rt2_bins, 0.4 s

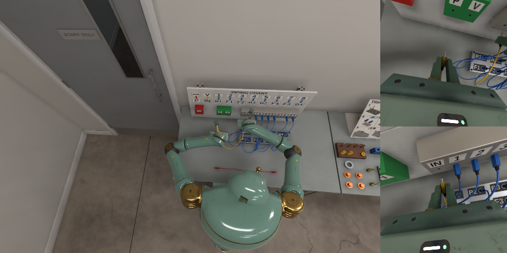R 602 -57 152, 54 0 -84, -1 -100 0, 13. L 503 112 173, 55 -1 -83, -2 -100 0, 13. Base. Camera -44 139 1520, 39 11 -91, 9 -99 -8

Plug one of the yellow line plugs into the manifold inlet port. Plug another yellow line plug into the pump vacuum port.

0 129 128 132 128 128 128 254 128 128 128 128 128 128 254 128 128 128
